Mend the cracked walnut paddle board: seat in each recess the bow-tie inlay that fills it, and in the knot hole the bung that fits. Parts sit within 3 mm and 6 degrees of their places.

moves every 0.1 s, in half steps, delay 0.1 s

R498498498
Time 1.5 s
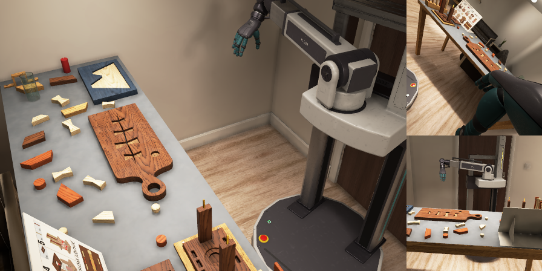C538 R552699667500600501423500436093t515490622i521603619m504605623r487605619l472601598e579652664

hold
Ri501500500r500493502l500498501
R500500498i502500500m501500500r500464501l501481507
Rm502500500r501441485l504457503
Ri502500500m502500500r503438464l509439482
Rr505459461l509450468
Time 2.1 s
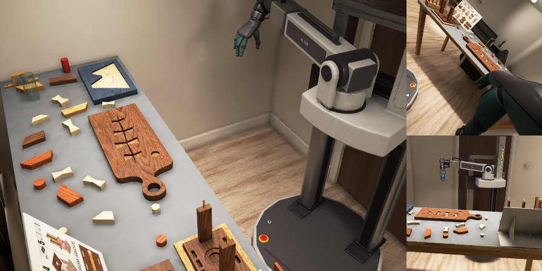C538 R552699667500600500423500436093t515490622i523603619m505605623r487560616l473573605e579652664

Rr503483471
Rr501497489l503492483
Rr500499495l502498494
Rr500499497 B501496500
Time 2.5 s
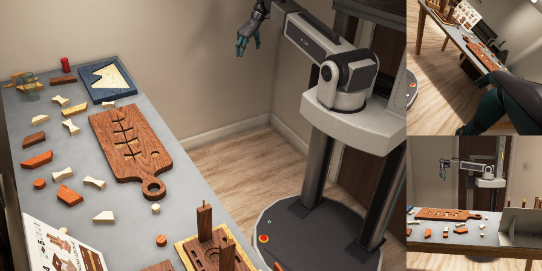C538 R552699667500600500423500436093t515490622i524603619m506605623r491532581l481533573e579652664

Rr500499497l501500498 B504487500
B508474500
B511462500
B514452500
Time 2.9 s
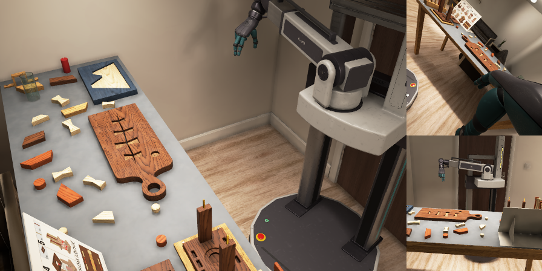C538 R546699671500600501423500436093t515490622i524603619m506605623r491532579l482533570e570652670

B516445500
B517441500
B518441500
B517443500
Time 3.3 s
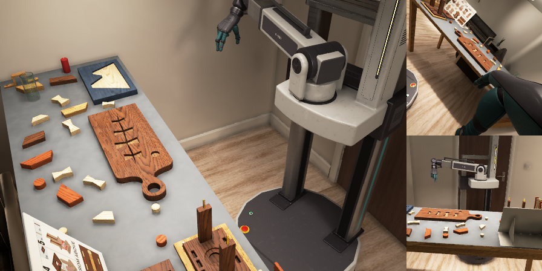C538 R524699686500600501423500436093t515490622i524603619m506605623r491532579l482533570e549652684

B515448500
B513456500
B510467500
B506480500
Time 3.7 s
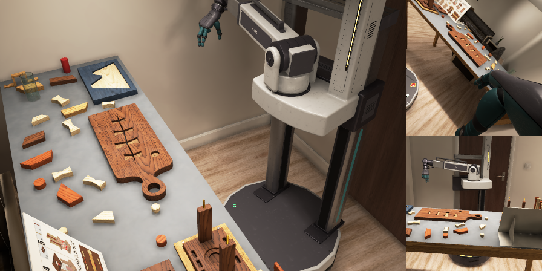C538 R506700698500600500423500436093t515490622i524603619m506605623r491532579l482533570e533652695

R502496494
hold
hold
hold
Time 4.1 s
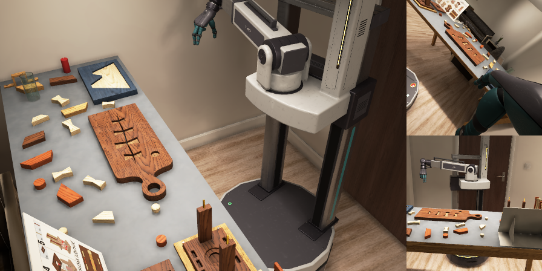C538 R504699699500600501423500436093t515490622i524603619m506605623r491532579l482533570e531652696

hold
hold
hold
Rt500503500i500498501m500498500
Rt500506500i500495502m500494500
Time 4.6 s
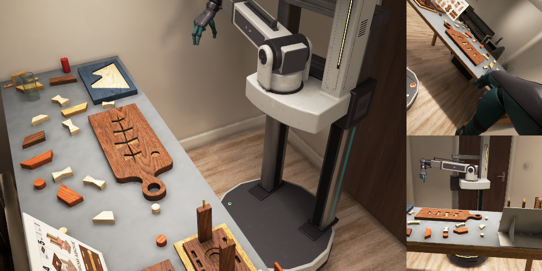C538 R504699699500600500423500436093t515490622i524603619m506605623r491532579l482533570e531652696

Rt500509500i500492502m500491500
Rt500510500i500491503m500489500
Rt500511500i500490502m500489500
Rt500505500m500495500
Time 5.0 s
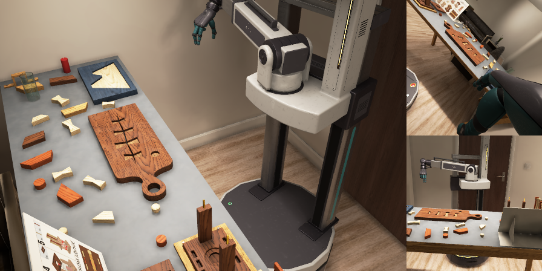C538 R504699699500600500423500436079t515500622i524594622m506595623r491532579l482533570e531652696

Rt500504500m500496500
Rt500499500i500497501m500499500
R498502498t500509500i499494501m500494500r500499497l501499499
R498514498t500501500i499500500m500499500r500500499l500500501
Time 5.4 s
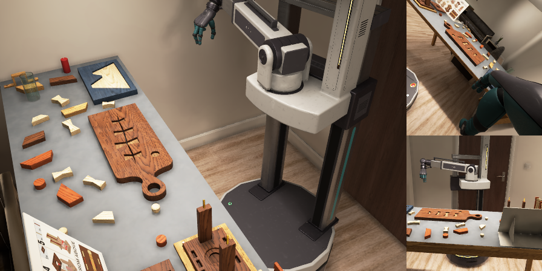C538 R504699699500600500423500436069t515505622i524588623m506590623r491532578l482533570e531652696

R494530498t500504500i500498500m500497500l501500500
R488554497t500497500i500503500m500502500l500500501
R477572490500502500500
R453566477500506500500t500498500
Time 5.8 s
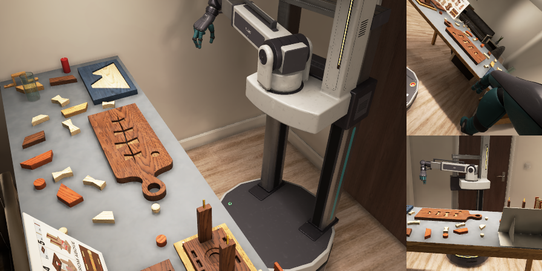C538 R502708699500600500423500436065t515508622i523587623m506588623r491532578l482532570e529662696

R432548464500510500500
R417530453500512500500
R411518446500514500500
R407512446500514500500
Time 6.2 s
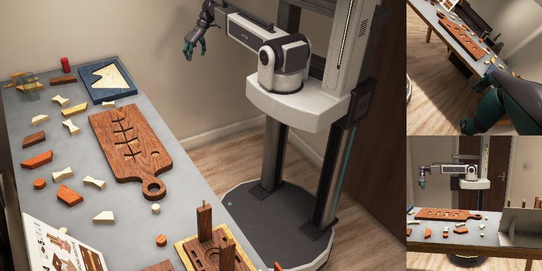C538 R487718691501600500419500442067t515507622i523588623m506589623r491532578l481532570e516668687

R407510446502514502500
R407510446502514502500
R409510446500516502500
R407512446500514502500
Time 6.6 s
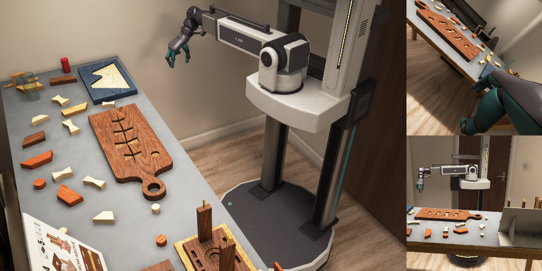C538 R467721680501600500413501451067t515507622i523588623m506589623r491532578l481532570e501671676

R407512446500514502500
R407510446500514502500
R407510446500514502500
R407510446502514502500
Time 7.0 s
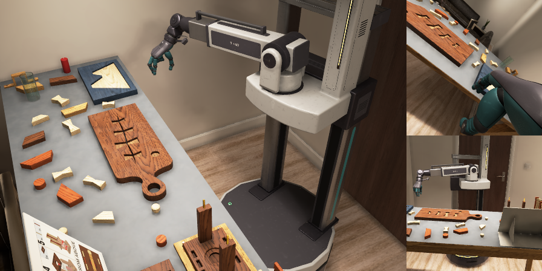C538 R447724669501600499408501460067t515506622i523588623m506589623r491532578l481532570e486673665

R407512446502516502500
R407512444500514502500
R407512446500514502500
R407510446500514502500
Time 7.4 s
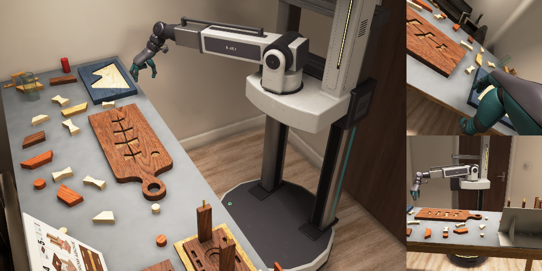C538 R427727658501600500405501470067t515506622i523588623m506589623r491532578l481532570e470676654

R407510446500514502500
R407512446502514502500
R407512446502514502500
R411510448500514502500
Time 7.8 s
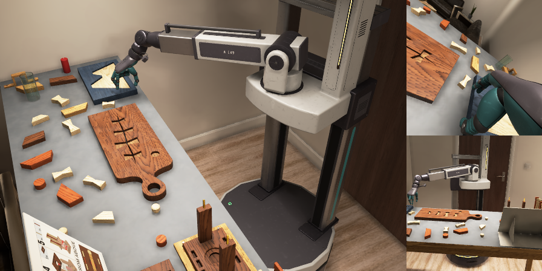C538 R407730647501600500402501480067t515506622i523588623m506589623r491532578l481532570e453678643

R421508455500512502500
R442506466500510502500
R465504478
R485500489
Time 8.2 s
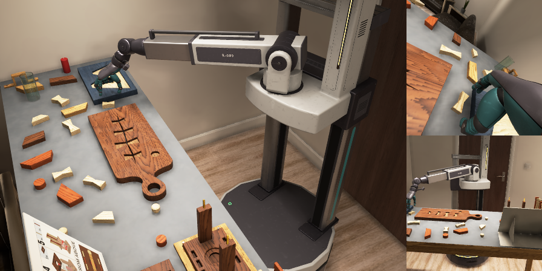C538 R393732639500600499401500488067t515506622i523588623m506589623r491532578l481532570e442680636

hold
hold
hold
hold
R498500498
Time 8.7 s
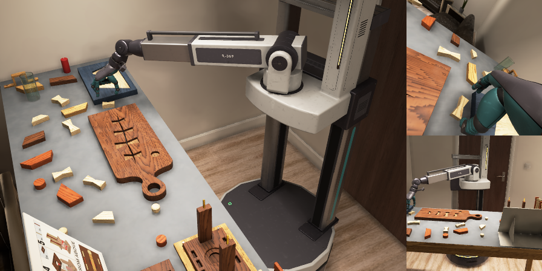C538 R392732638500600499401500488067t515506622i523588623m506589623r491532578l481532570e442680636

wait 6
R498508496
R498518494
R498530494502500498500
R500540494
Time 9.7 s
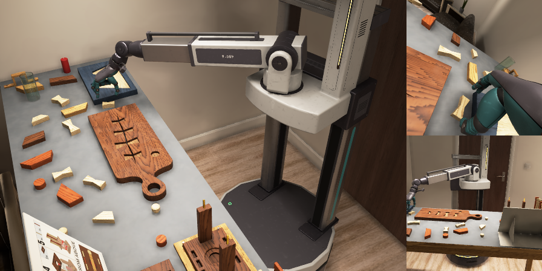C538 R391735638500600499401500488067t515506622i523588623m506589623r491532578l481532570e441683635

R500540494
R500536496t500503500i500501500m500498500
R498528498t500506500i500497500m500495500
R498520498t500509500i500494500m500492500
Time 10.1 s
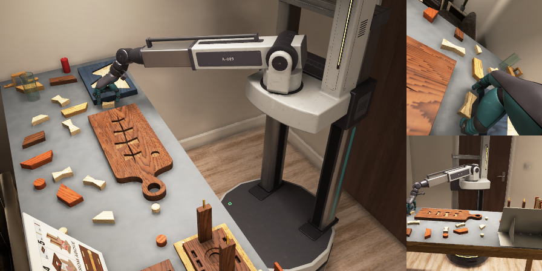C538 R391743637500600500401501488066t515508622i523589623m506588623r491532578l481532570e441690635

R500510498t500510500i500490500m500490500
Rt500508500i500489500m500495500
Rt500501500i500496500m501500500
Rt500497499i500501500m500498499
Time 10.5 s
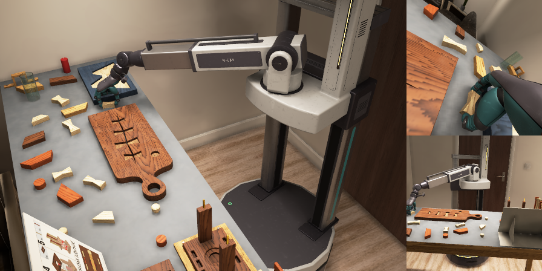C538 R391745637500600500401500488051t515514623i524580623m506581623r491532578l481532570e441691635

Rt500504499i500498500m500495499r500499497l501500498
Rt501511498i500495500m500492499r500499496l502499496
Rt501513498i500493500m500493499r500499496
Rt501514497i499491499m500491498r500499496l502500496
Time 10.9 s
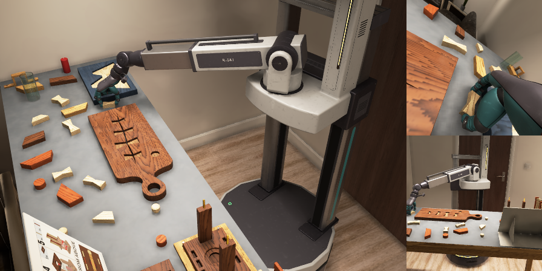C538 R391745637500600500401500488050t515514622i524580623m506579623r492531575l482531568e441691635

R500498498m500490498r500499496l502500496
R500486498t500514498r500499496
R500468494r500499496l501499496
R510446473500492500500r500499496l500499496
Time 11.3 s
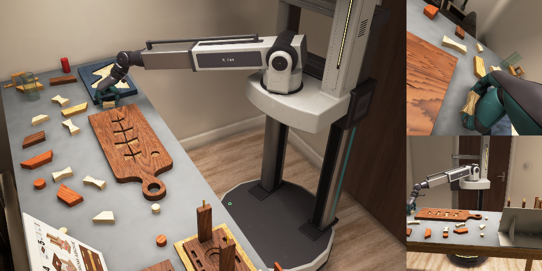C538 R392743637500600500401500488049t516514622i523579623m507578623r492530572l484531563e441688635

R523432447500484500500
R537440420500478498500i500493500r500499496l500500497
R544462401500474498500t501515497r500499496
R547484397498474498500
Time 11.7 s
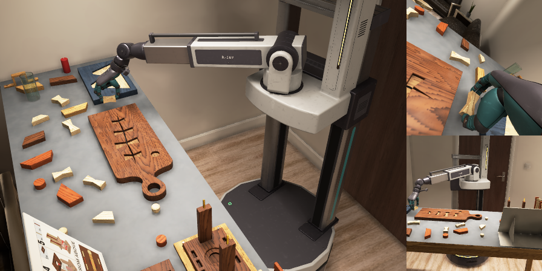C538 R398731625501600501403501476049t515514622i524578623m507578623r492529568l483530559e448678624

R542496403498476498500r500500496l501501499
R533502428498482498500
R521502453498490498500
R508502476
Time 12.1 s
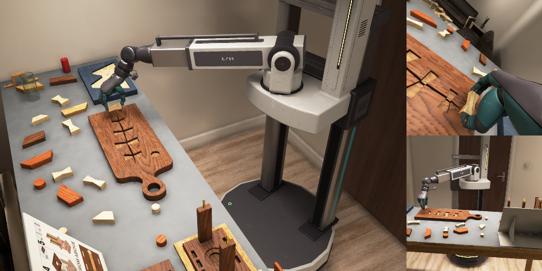C538 R406730607502600500408502461049t516514622i524579623m507578623r492528565l483531557e454677614

hold
hold
hold
R500500498500498500500
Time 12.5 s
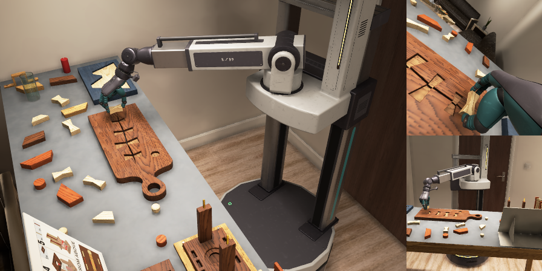C538 R406730605502600500408502461049t516514622i524579623m507578623r492528565l483531556e453677613

hold
R500500500500500500500
hold
R498500498
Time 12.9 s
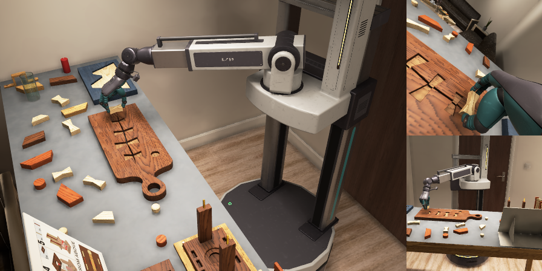C538 R407730606502600500408502460049t516514622i524579623m507578623r492528565l483531556e454677614

hold
hold
hold
R505512484
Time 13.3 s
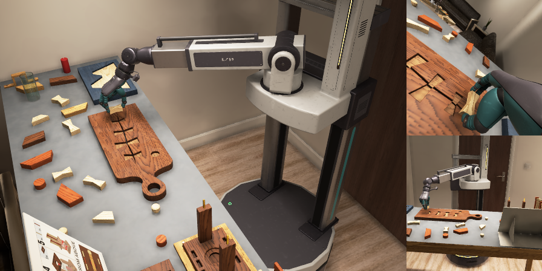C538 R407730605502600500408502460049t516514622i524579623m507578623r492528565l483531556e453677613

R510524471
R510530469498498500500
R508530474
R503522486
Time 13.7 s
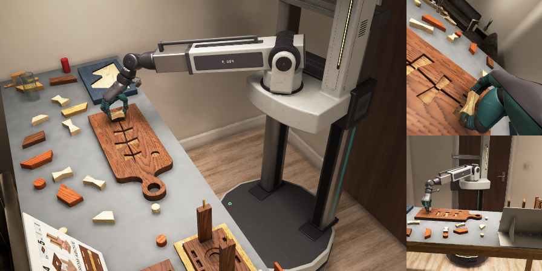C538 R409736600502600499409501459049t516514622i524579623m507578623r492528565l483531556e455682609

R500514494
R500510498
R500510498
R498508500
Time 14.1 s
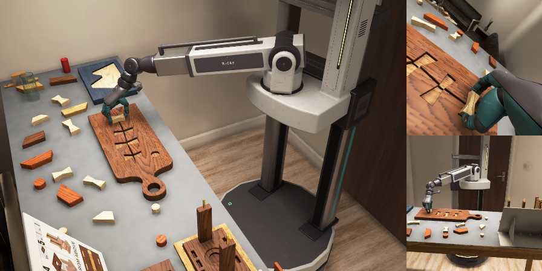C538 R409738599502600499409501459049t516514622i524579623m507578623r492528565l483531556e456685609

R498508498
R498510498
R498512498
R498510498
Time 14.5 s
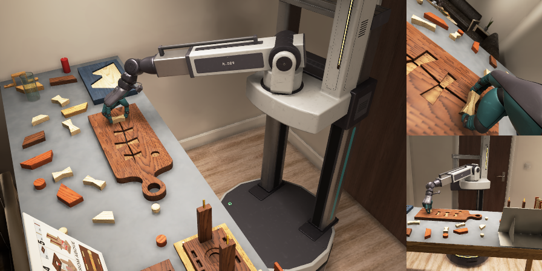C538 R409740600502600499409501459049t516514622i524578623m507578623r492528565l483531556e456686609

hold
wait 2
Rt500507499i499496500m500496500r500500499
Rt500499500i500499500m500499500r500500499
Ri500501500m500501500r499500500
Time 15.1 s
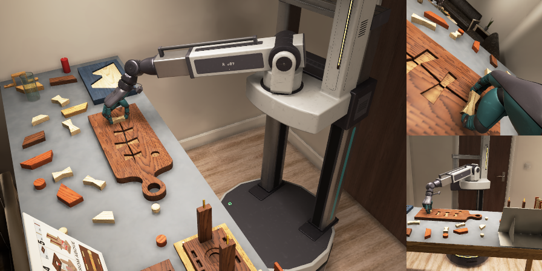C538 R409740600502600499409501459050t516514622i524579623m507578623r492528565l483531556e456686609

Rr499500500
Rt500500499i500502500m500502500r500500499
Rt500499500m500502500r500500499
Rt500495500i500505500m500506500r501500500l500500501
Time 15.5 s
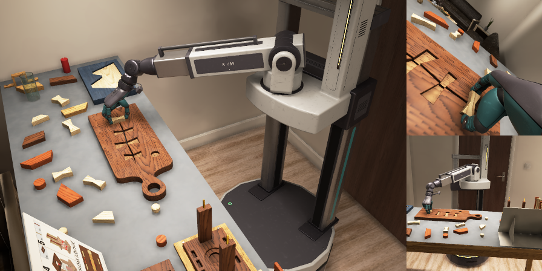C538 R409740599502600499409501459053t516512622i524580623m507580623r492528565l483531557e456686609

Ri500506500m500508500r500500504l499500502
Rt500497500m500508500r499502509l499500508
Rt500501500m499506500l500499508
Rm499501500r499502508l500501509
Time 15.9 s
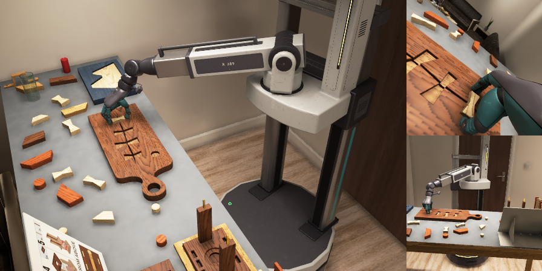C538 R409740599502600499409501459064t516507622i524586623m507588623r492529571l482531561e456686609

Rm500498500r500501503l500501504
Rr500501503l500501503
Rl500501502
Rl500501502
R500494498r500500501l500501502
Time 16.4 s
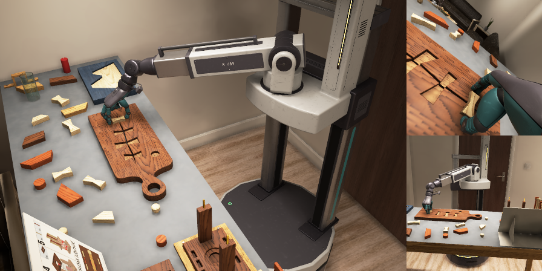C538 R409740599502600499409501459063t515509622i524586623m507587623r491531577l482532568e456686609

R498482498l500501502
R486472497500510500500t499495500i500504500m500504500
R466472498502526500500t499492500i500507499m500507500
R450478497502538500500t500489500i500510498m500511500l500500501
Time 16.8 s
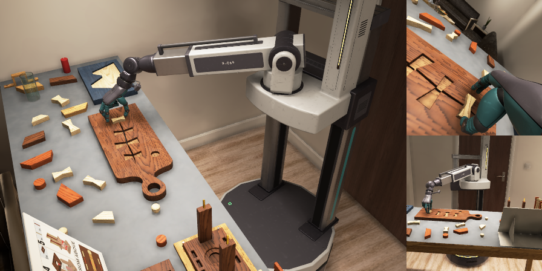C538 R406735599502600499405501468069t515505622i524590623m507590623r491531578l482533569e454682607

R440488494502546500500t500489499i500511497m500511500
R434492494502550500500t500488500i500511497m500512500
R432492494502550502500l500500501
R432494494504550502500t500495500
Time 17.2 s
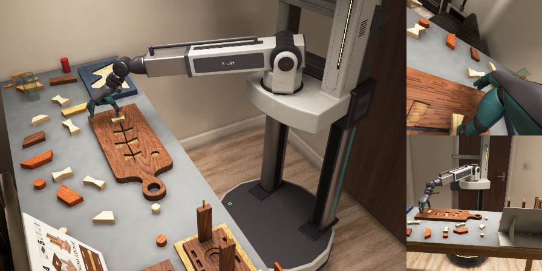C538 R392733599502600499400502503093t515492622i524602620m507603623r491531578l482532570e444680599

R434496494504552500500
R434500494502552500500
R432502496502552502500
R432504494504550502500
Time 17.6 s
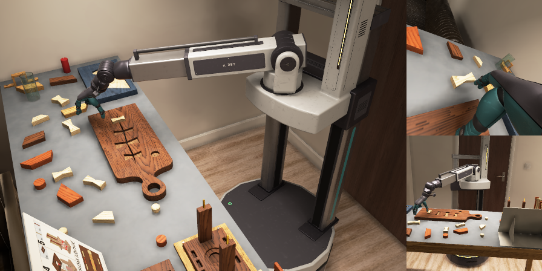C538 R378732598501600499408501540093t515490622i524603619m507605623r491531579l482532570e429680589

R434504494504550500500
R438504494502548500500
R442502496502544500500
R454502497502536500500
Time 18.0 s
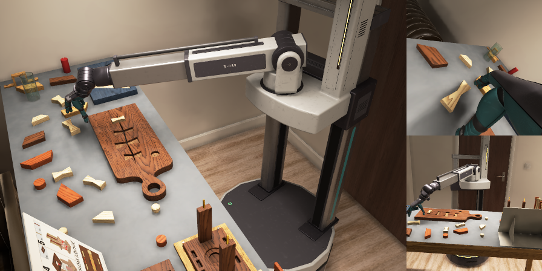C538 R365733598501600499428501569093t515490622i524603619m507605623r491531579l482532570e412681581

R468500496502524502500
R482500497502512502500
hold
hold
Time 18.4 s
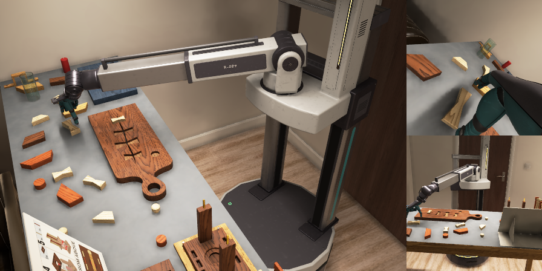C538 R360733597500600500437500577093t515490622i524603619m507605623r491531579l482532570e406682578

R500500498500500500500
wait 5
R498506498
R496516496
R492530493500502500500
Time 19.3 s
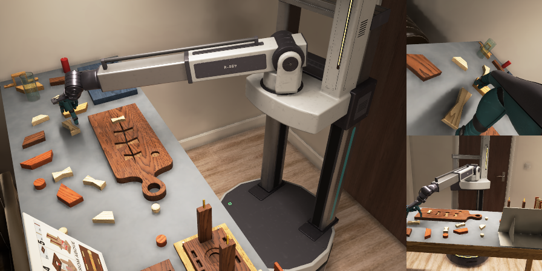C538 R360734597500600500437500577093t515490622i524603619m507605623r491531579l482532570e406683578

R489540491
R492540493
R496534496
R500528498
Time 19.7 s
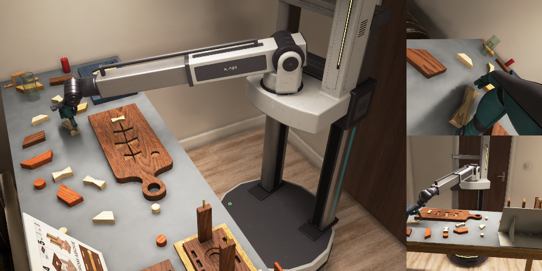C538 R358742596500600500437500578093t515490622i524603619m507605623r491531579l482532570e404690577

R500520500
R500508500
hold
Rt500502500i500499501m500498500
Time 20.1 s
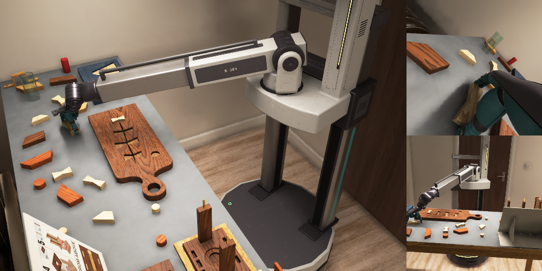C538 R358746596500600500437500578093t515490622i524603619m507605623r491531579l482532570e404693577

Rt500505500i500495502m500495500
Rt500508500i500492502m500492500
Rt500504500i500496501m500495500
Rt500499500i500501500m500495500
Rt500503501m500499501
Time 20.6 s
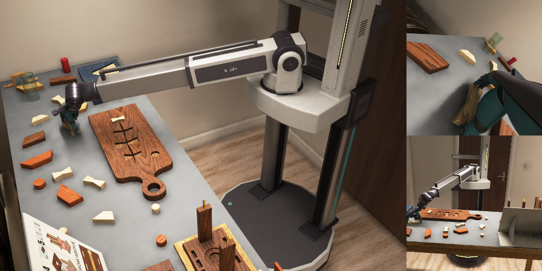C538 R358746596500600500437500578090t515494622i524600620m507599623r491531579l482532570e404693577

Rt500510501i499497501m500496500r500499497l501500498
Rt500518502i499494502m500494501r500499496l501499496
Rt500517501m500492500l502499496
Ri500493502m500491501r500499496l502499496
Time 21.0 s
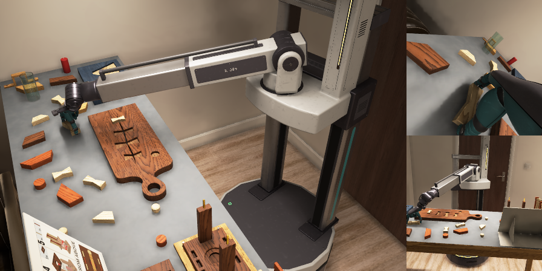C538 R358745596500600500437500578088t515496622i524600620m507599623r491530576l483532567e404693577

R500502500r500499496l501499496
Rr500499496l501499496
Rt500516501r500499496l501499496
Rr500499496l501500496
hold
R500500498i499494501r500499496l500500498
R498488498r500499496l500500498
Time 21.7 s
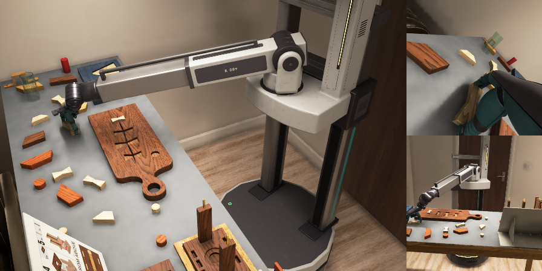C538 R358746596500600500437500578088t515496622i524600620m507598623r492529570l484530559e404693577

R502472498500498498500
R517450491500488498500t501517501r500500497l500501499
R535438482500474500500
R556438474500462500500
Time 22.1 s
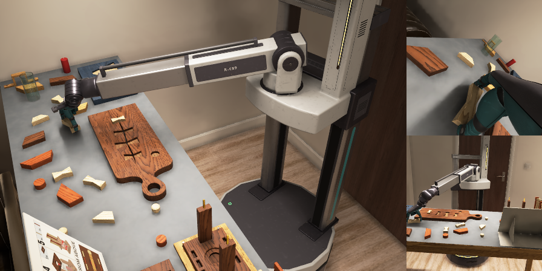C538 R361738595501600500433500574088t515496622i524600620m507598623r492528566l484531557e409684577

R570450468500454500500r500501497
R580472465498450500500
R587488461498448500500
R591496460500448500500
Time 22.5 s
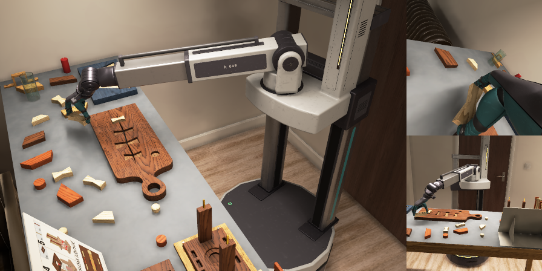C538 R376729588500600500412500547088t515496622i524600620m507598623r492529565l483531556e430678579

R591500458500448500500
R591504458498448500500
R591506460498448498500
R591508460498448498500
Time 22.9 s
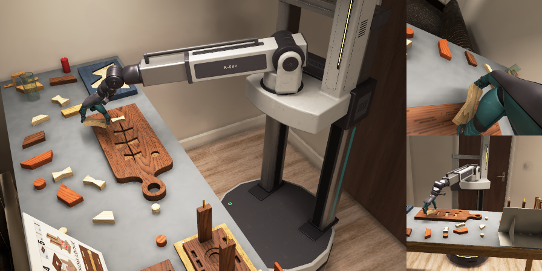C538 R396730579499600501400499510088t515496622i524600620m507598623r492529565l483531556e452678580

R589510460498450498500
R583510461498452498500
R570508466498458498500
R552506475498470498500
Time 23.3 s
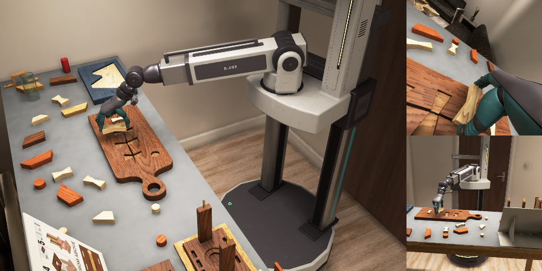C538 R415731571499600501404500473088t515496622i524600620m507598623r492529565l483531556e467679581

R531504484498482498500
R513504491498490498500
R502502496
hold
